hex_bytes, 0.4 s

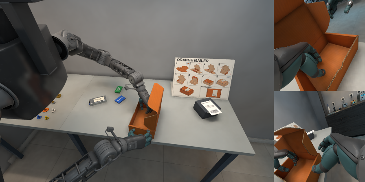R 5 617 389, 19 54 82, 98 -5 -20, 58, tips 15 10 124, 21 83 125, 4 83 125, -12 83 122. L 36 686 595, -4 100 -5, -69 0 72, 29, tips 17 -26 125, 21 -69 125, 4 -71 127, -12 -69 122. Base. Camera 1607, -2 66 75, 100 2 0

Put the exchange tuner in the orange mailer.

8834168F596661C5851307F872F8007FF8CD8008008CB8008008BE8007DFAA254E8027537DB3457F19468028006D98008006DA7EF8016DE7FF800800800
